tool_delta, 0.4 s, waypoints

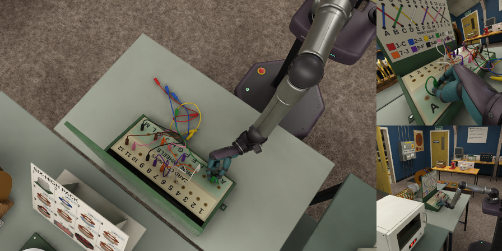R 85 1303 235, -32 45 -83, -93 -30 19, 0, tips 21 39 123, 16 59 125, 6 45 63, -10 43 56, -21 42 51. Base. Camera 2192, -1 95 32, 100 1 0

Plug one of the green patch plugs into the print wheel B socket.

R492495506499499499500t495518493i504478491m500500500r500500500l501500500 B500500500
